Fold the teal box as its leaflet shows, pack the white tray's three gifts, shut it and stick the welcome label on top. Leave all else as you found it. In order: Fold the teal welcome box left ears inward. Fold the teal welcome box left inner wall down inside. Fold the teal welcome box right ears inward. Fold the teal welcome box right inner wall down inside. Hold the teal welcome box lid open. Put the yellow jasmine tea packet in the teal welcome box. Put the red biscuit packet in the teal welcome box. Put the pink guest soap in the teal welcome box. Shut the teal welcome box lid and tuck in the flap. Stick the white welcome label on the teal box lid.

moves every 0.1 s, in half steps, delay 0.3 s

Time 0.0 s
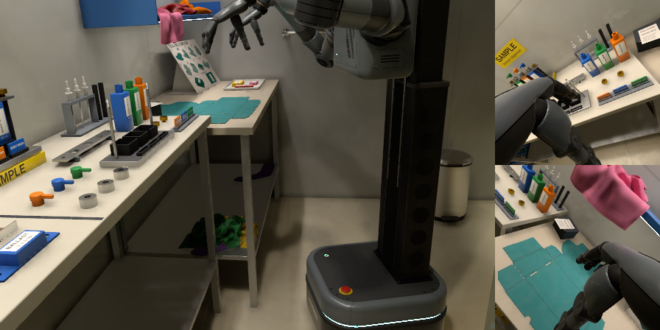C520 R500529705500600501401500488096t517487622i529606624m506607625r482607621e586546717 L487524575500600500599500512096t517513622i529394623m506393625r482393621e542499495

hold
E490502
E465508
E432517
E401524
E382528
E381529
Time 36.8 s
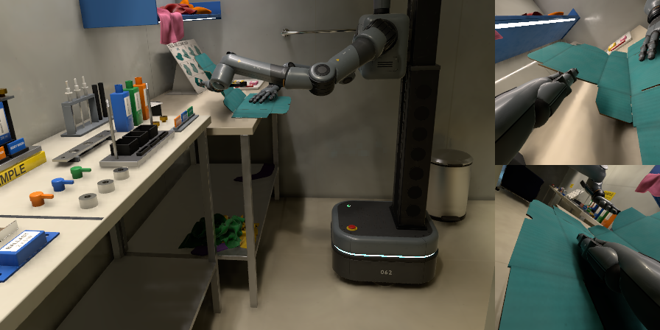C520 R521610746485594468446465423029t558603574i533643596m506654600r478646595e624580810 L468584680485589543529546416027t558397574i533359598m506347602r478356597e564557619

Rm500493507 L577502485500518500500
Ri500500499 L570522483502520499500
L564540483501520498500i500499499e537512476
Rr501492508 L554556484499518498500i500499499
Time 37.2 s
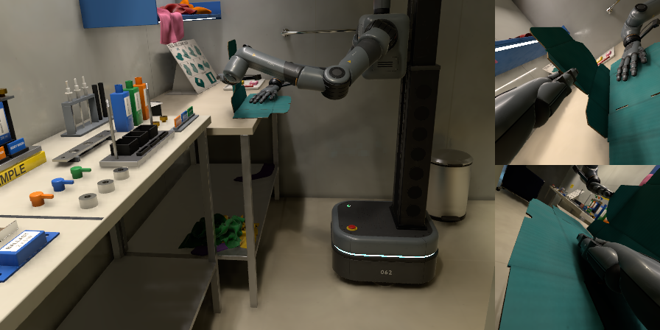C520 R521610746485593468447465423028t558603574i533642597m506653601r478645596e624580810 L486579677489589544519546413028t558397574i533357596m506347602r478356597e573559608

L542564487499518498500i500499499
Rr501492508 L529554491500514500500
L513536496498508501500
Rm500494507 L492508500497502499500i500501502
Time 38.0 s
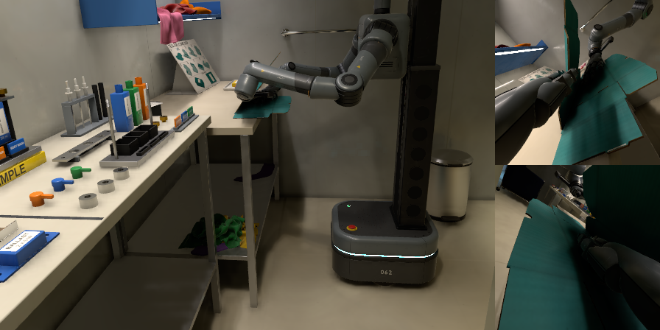C520 R521610746484593468447465423028t558603574i533642596m506653602r478644597e624580810 L501592673498589546504546412030t558397574i534353592m506347602r478356597e583565603

L426486512498484501500i499503504
L426502512496482499500e458482532
L426514510491484499500
L430524503487486500500i500501501
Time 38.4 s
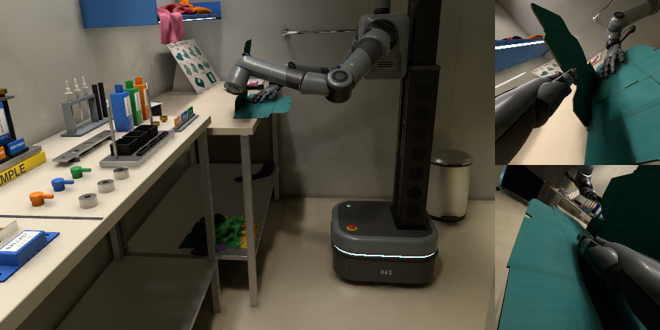C520 R521610746484593468447465423028t558603574i533642596m506653602r478644597e624580810 L487587675493589545514545412028t558397574i533357596m506347602r478356597e576562608

Rm500495506 L436530495485488498500i500500499
L454530474475492493500i500499498
L475524453464498490500
Rr501492508 L501516448455500489500
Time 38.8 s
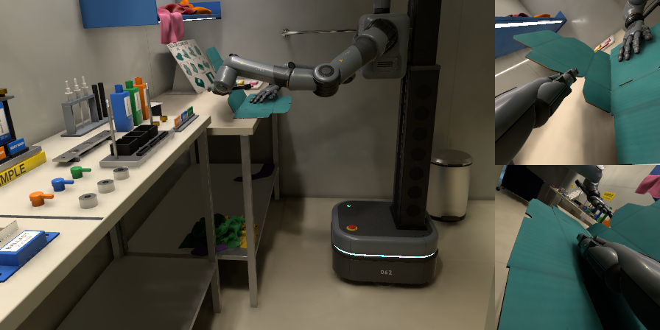C520 R521610746484593468447465423028t558603574i533642596m506653602r478644597e624580810 L472590676490592538524539411027t558397574i533359599m506347602r478356597e566558616

Rm500495505 L519510452453502489500
Rm500496505 L525506473462502491500
L521504494474502491500
Rm500496504 L511504503486500494500
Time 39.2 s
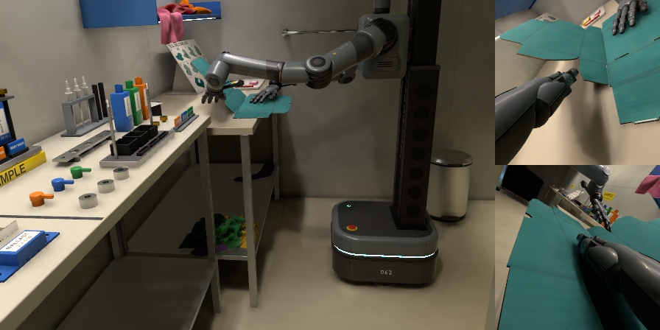C520 R521610746484593468447465423028t558603574i533642596m506653602r478644597e624580810 L469595666497599511527511404028t558397574i533358597m506347602r478356597e560551620

Rm500492508
Rm500495504r501492509
Rm500496503
Rm500496502
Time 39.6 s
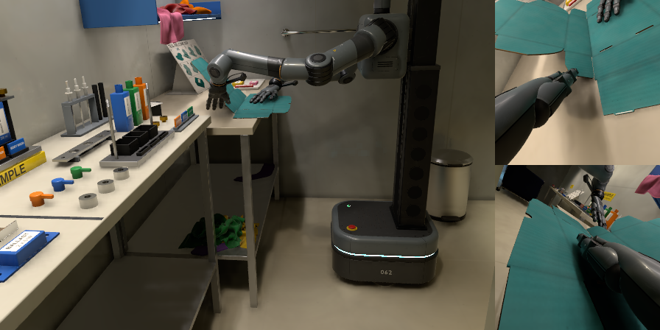C520 R521610746484593468447465423028t558603574i533642596m506653602r478644597e624580810 L474596663502600494527494404028t558397574i533358597m506347602r478356597e560549618

Rr501494507
Rm500496502r501494507
Rm500495504 L496502501
Rm500498502
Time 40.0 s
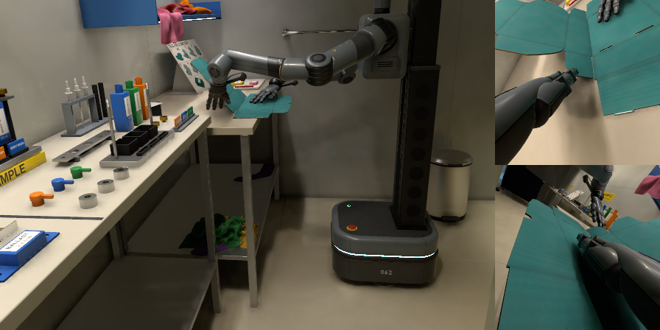C520 R521610746484593468447464423028t558603574i533642596m506653602r478644597e624580810 L473596663502600494527494404028t558397574i533358597m506347602r478356597e560549618

Rr501493507
Rr501492508
Rr501493507
Rr501494506 L503502501498500501500
Rm500498503 L509502503496500499500
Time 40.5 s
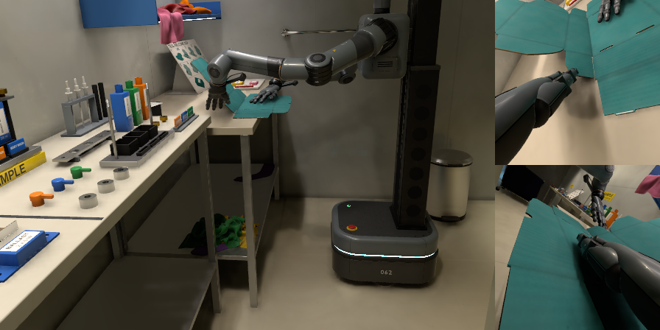C520 R521610746484593468447465423028t558603574i533642596m506652600r478644597e624580810 L473596663502600494527494404028t558397574i533358597m506347602r478356597e560549619

L520500504493500498500
Rr501494505 L531498505491500497500
Rm500496505r501494505 L540494507488504495500
Rr501495504 L546492507486510496500i500500501e513486473
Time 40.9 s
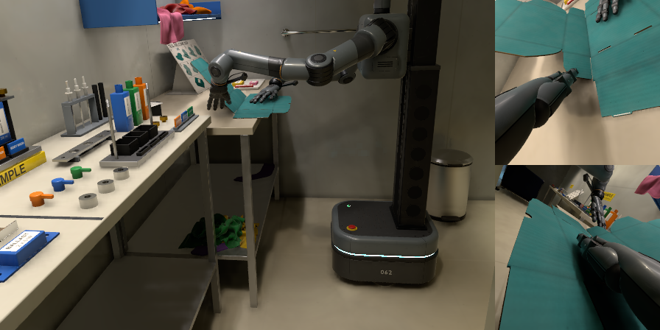C520 R521610746484593468447464423028t558603574i533642596m506652601r478644598e624580810 L475596664502600492527492404028t558397574i533358597m506347602r478356597e561549618

Rm500496505r501496503 L550490507484516496500e509484476
R503516501r500497502 L553486509480522496500
Rr500498501 L551486516482528497500i500501501
Rr500499500 L547488523487532498500i500502502
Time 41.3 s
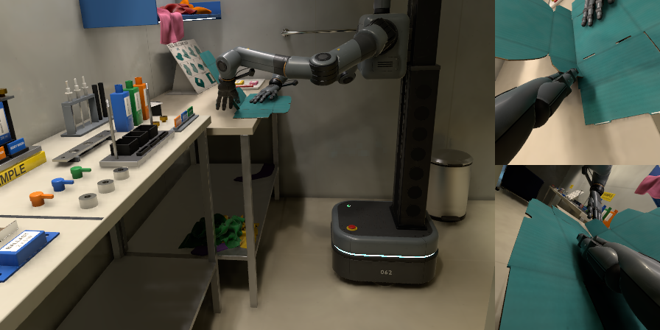C520 R521610746484593468447464423028t558603574i533642596m506652602r478644598e624580810 L484594664503598482522482404028t558397574i533357597m506347602r478356597e564548613

Rm500496504r500499499 L544494533491530499500
L537498545498524499500i500500499
Rr500500498 L530500549499518498500i500497497m500499499
R501510502r500499499 L526500544499514498500
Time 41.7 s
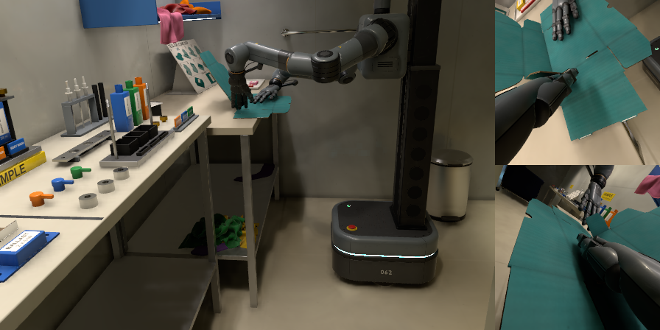C520 R521610747484593468447464423028t558603574i533642596m506653602r478645597e624580810 L495591668500596470502470404027t558397574i533360599m506347602r478356597e565546610

R501500502506498492500i500501500r500500498 L524502522i500499498r500499499
R499482502510494493500m500494507r500498500 L515502487504502499500i500499499
R491456497518488490500i500500501r500497504 L507500448508496500500i500500499r500499500
R481432487528482489500i500499501r500499504 L506500419512492498500i500501500
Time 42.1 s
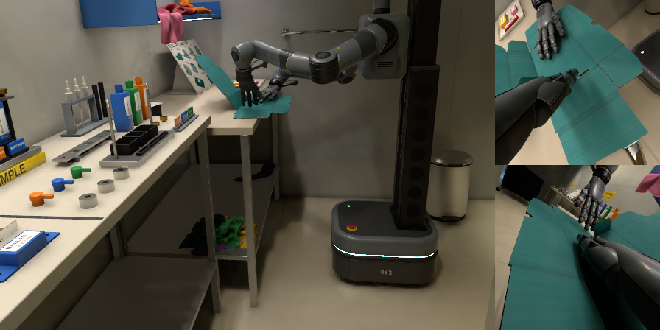C520 R521610747485594468447465423029t558603574i533643596m506654600r478646593e624580810 L502591677496595470489469405028t558397574i533357596m506347601r478357598e564547612

R469420474538478486500m500501499e389446492 L505502415514490498500i500501501
R457418463545474484500i500500499m500504496r500498503e363432469 L505502429514492498500r500499499
R457430463543476485500i500500499m500504495r500500501 L503502455510494499500r500498498
R466448473534482489500 L500502479
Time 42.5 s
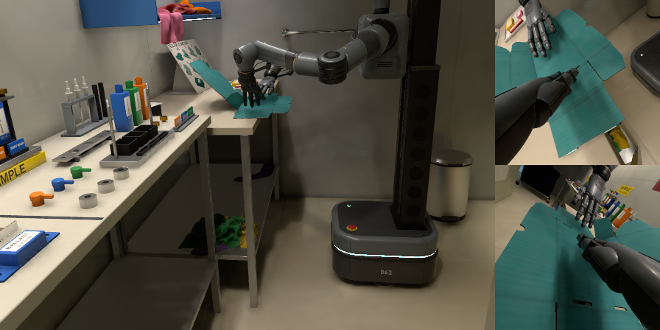C520 R518599746494598483453482414026t558603574i533643597m506648606r478644596e614574812 L504591665498597476493476403028t558397574i533358596m506347601r478355597e570546604

R480468483521488494500 L501502496
hold
Ri500500501
hold
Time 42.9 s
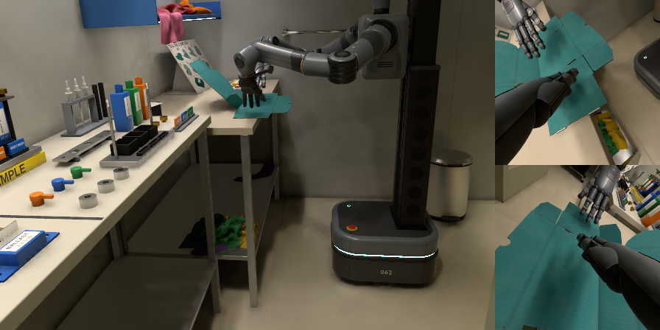C520 R511586740504599512466512407028t558603574i533643596m506652602r478644597e589560804 L505591657499598482496482402028t558397574i533357597m506347601r478355596e577545598

hold
hold
hold
L502498499
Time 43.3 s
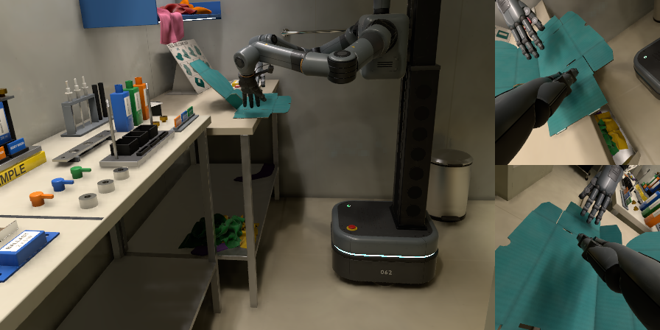C520 R510585740505599513467514407028t558603574i533643597m506653601r478644597e586558802 L505591657499598481496481402028t558397574i533357597m506347601r478355596e576545598

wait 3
Rt503498501i500499502m500500501
Rt519481512i499491510m500494507r500498502
Rt521453530i497478520m500483515r501490510
Rt500425544i496469523m500467520r502481515
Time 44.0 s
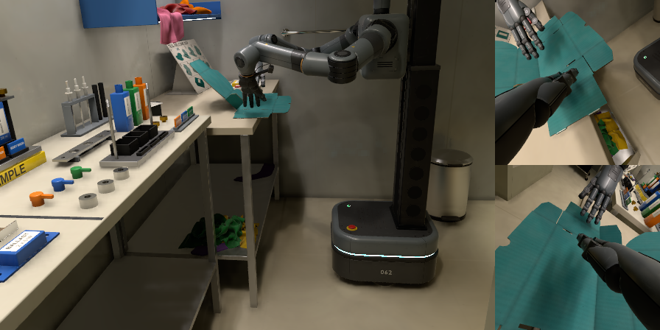C520 R510585740505599513467514407028t558603574i533643597m506653601r478644597e586558803 L505591657499598481496481402028t558397574i533357597m506347601r478355596e577545598

Rt457410539i497477515m500465516r503476517
Rt442427521i498483509m500475509r503474514
Rt458460505i499493503m500485502r502481509
Rt482480497
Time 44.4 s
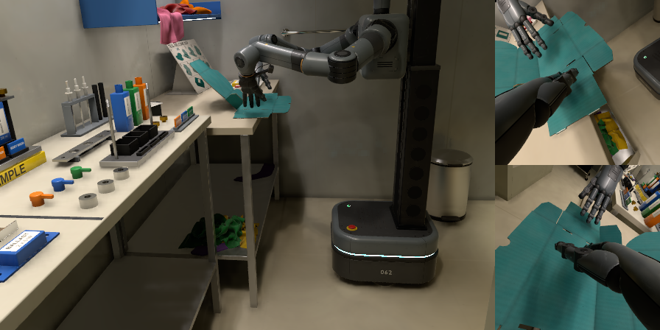C520 R510585740505599513467514407051t578562602i531623615m506635616r479635606e586558803 L505591657499598481496481402028t558397574i533357597m506347601r478355596e577545598

Rt490492497m500497500
hold
Rt494505501i499492501m500496500r500496500 L504500501502500499500
R499500498t498512502i499487502m500490500r501491500 L517504501506500500500
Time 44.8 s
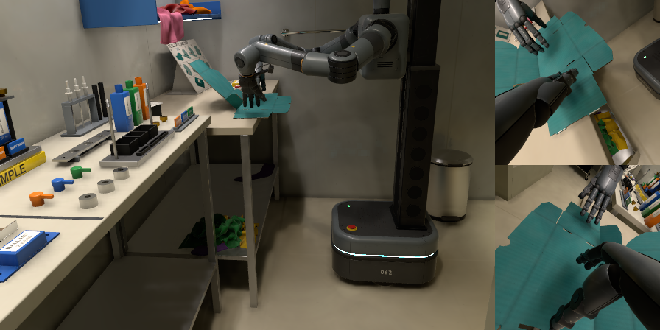C520 R510585740505599513467514407096t524492624i529607623m506607624r482608621e586558803 L505591657499598481496481402028t558397574i533357597m506347601r478355596e577545598

R499500496t499514502i499485501m500488500r501488500 L534508502511500501500
R498502494i499488500m500488500r501488500 L556514504516500499500
R498502492t500506500i499489500m500488500r501488500 L571518505523500499500e565494459
R498504492i499489500m500488500r501488500 L579522505525498499500e572486457
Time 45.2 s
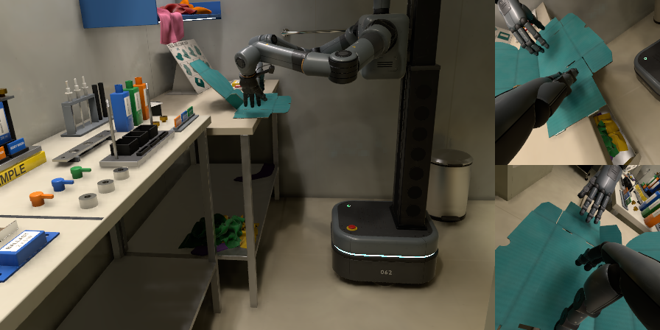C520 R510585740505599513467514407092t517492623i528599625m506603624r482603621e586558802 L507591657499599483496483401028t558397574i533357597m506347601r478355596e578545597

R498504494t500493499i500496500m500488500r501488500 L581522506527498498500
R498504494t500487498i500496500m500495500r500495500 L582522508527500498500
R498504492i500497500m500495500r500495500 L580524507525500501500
R498504492t500506501m500501500 L581526506525498499500
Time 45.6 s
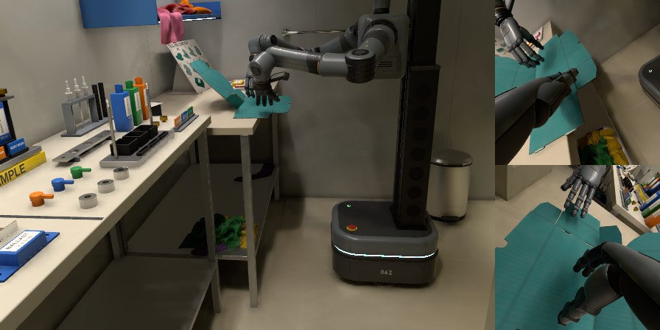C520 R510586738505599513467514407065t517504626i527583625m506587625r484587621e586558801 L521595659500600498497498400028t558397574i533357597m506347601r478355596e591544589

R500504492t501524501i499490498m500496499 L580526507525498499500
R500504492t500503500i500499500m500498500 L574528515525498499500
R498504492t500501498 L566534524520496498500
R496504493t500500499 L552544539516492499500
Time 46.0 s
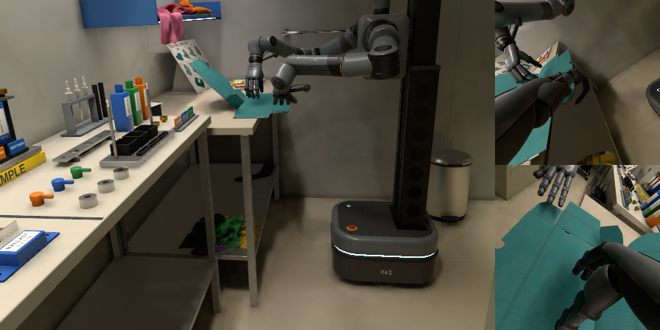C520 R509587737505599513467514407069t517494624i526579625m506580625r484580621e585559800 L539600662500598518497518402028t558397574i533357597m506347601r478355596e608542582

R496504493t500507499i500502500 L539550551513488500500e523526506
R498504492t500510500 L530552558510488499500e509528508
R498504492t500508500i500495500m500497500 L526552559508488500500e504534511
R498510494t501524497i499486498m500493499 L513544555509490501500r500500499e496540514
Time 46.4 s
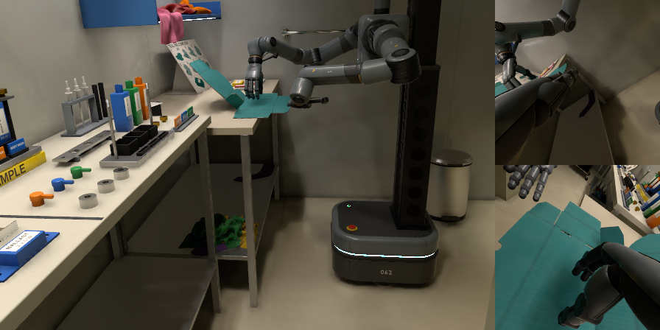C520 R509587735505599513467514407057t517504624i526577625m506578624r485579621e584559799 L553607668499594533501533406028t558397574i533357597m506347601r478355597e620546582

R498516494t500503500i500501500m500501500 L500534546506494500500r500499499e488538514
R499526496 L483524539
R499532498 L474514531
R500530500 L475498522
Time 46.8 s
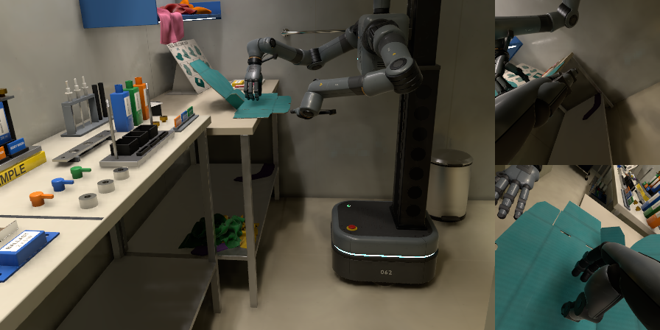C520 R508589734505599513467514407040t517517624i526573625m506575624r485579621e584559798 L558618680496592540509540409028t558397574i533357597m506347601r478355597e621553584

R501528504 L483484514
R501530504i500503501 L492470507
R501530504i500505501m500503501 L492458502r500501501
Rm500504501 L489452504
